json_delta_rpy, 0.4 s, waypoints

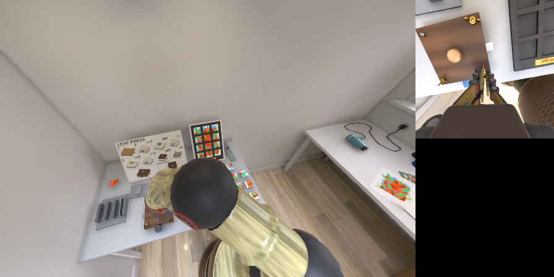R 272 390 72, 0 1 -100, 2 -100 -1, 2. Base. Camera 54 192 924, 68 -4 -73, -6 -100 0

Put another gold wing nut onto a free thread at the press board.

{"arm": {"position": {"x": 2.3, "y": -0.7, "z": 5.5}, "rotation": {"roll": 0.1, "pitch": -0.4, "yaw": -0.3}, "grip": 0.13}, "base": {"forward": -0.1, "left": 0.0, "turn_left": 0.0}}
